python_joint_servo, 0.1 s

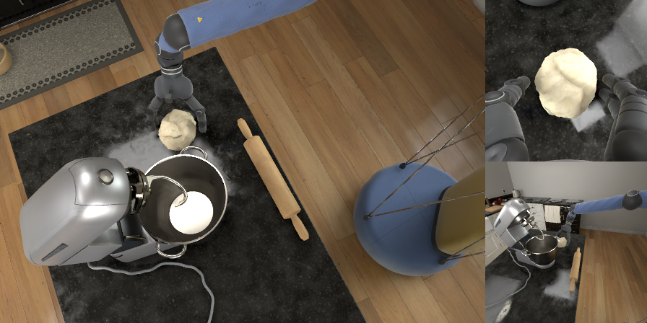R joints 83 -11 -123 24 -48 50 133, 994 228 34, -12 49 -87, 97 23 -1, 133, tips 0 -79 177, 15 77 178, -15 77 178. Torso joints 862. Camera 583 663 1186, 14 -31 -94, -94 -33 -4
arm.servo_j([1.457, -0.201, -2.144, 0.424, -0.833, 0.874, 2.313])
arm.gripper.move(0.133)
arm.move_thumb(0.000, -0.079, 0.177)
arm.move_index(0.015, 0.077, 0.178)
arm.move_middle(-0.015, 0.077, 0.178)
torso.move(0.862)

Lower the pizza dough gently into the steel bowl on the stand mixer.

arm.gripper.move(0.111)
arm.move_thumb(0.000, -0.066, 0.177)
arm.move_index(0.015, 0.065, 0.178)
arm.move_middle(-0.015, 0.065, 0.178)
